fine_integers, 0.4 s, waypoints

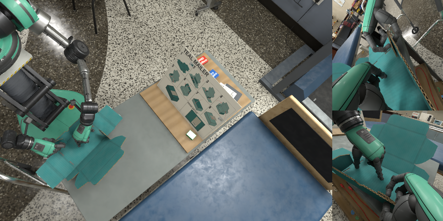R 435 -127 27, 6 42 -91, 100 4 9, 1, tips 19 34 106, 23 56 106, 6 45 63, -10 43 56, -22 42 51. L 514 -38 15, 14 -1 -99, 5 100 0, 62, tips 14 7 124, 14 -95 127, 7 -45 63, -10 -43 56, -22 -42 51. Base. Camera 910 -119 1141, -11 37 -92, 84 53 12
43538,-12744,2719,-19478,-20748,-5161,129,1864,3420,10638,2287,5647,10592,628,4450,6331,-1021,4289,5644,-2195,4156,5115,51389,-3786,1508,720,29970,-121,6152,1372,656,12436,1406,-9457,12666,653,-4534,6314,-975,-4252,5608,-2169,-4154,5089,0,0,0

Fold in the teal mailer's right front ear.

44264,-12887,2473,-19243,-20778,-4969,468,1855,3136,10679,2322,5883,10586,631,4505,6267,-1071,4240,5604,-2147,4129,5156,51410,-3567,276,688,30092,119,4639,1542,-457,12625,1572,-9134,12727,655,-4536,6305,-985,-4266,5593,-2139,-4121,5124,-3,2,0
